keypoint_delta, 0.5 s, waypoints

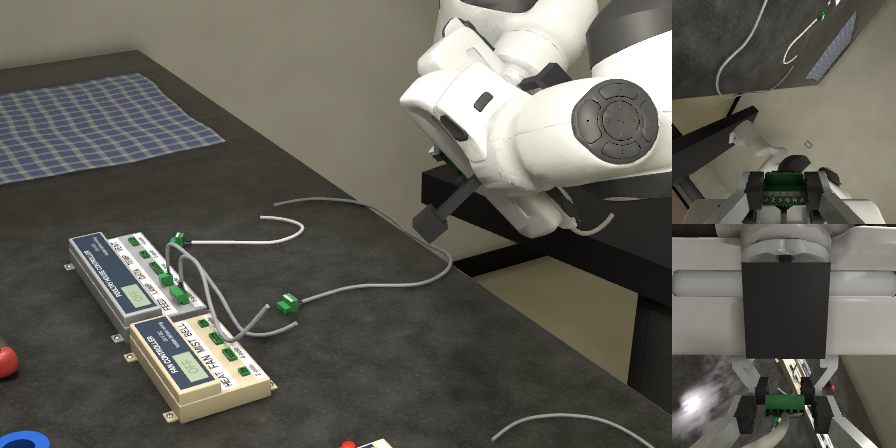R 135 377 1007, -53 39 -75, -68 -73 10, 41. L 120 388 988, -36 45 82, -68 -73 10, 29. Camera 598, -1 42 91, 100 2 0

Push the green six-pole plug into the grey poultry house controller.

R500500500472471505527529497 L500500500519521497481480502
